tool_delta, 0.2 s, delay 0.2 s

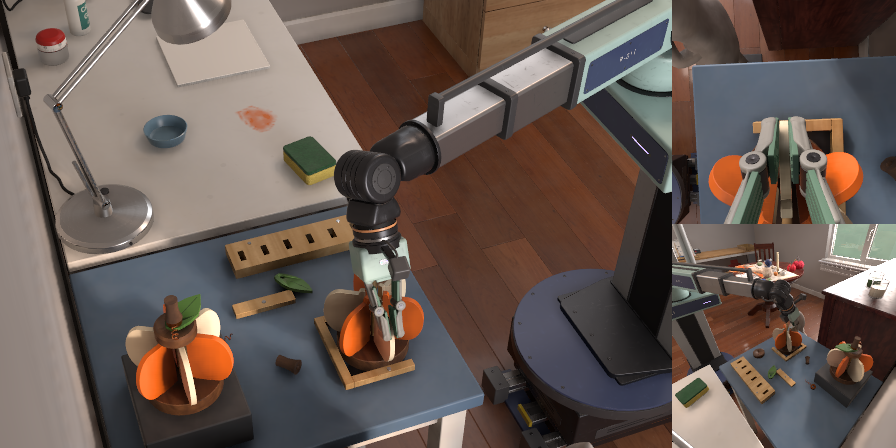R 71 1112 1004, 15 90 -42, -94 0 -34, 7. Base. Camera 1217, 0 67 74, 100 1 0

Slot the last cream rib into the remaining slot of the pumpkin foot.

R499500502500500500517 B500500500
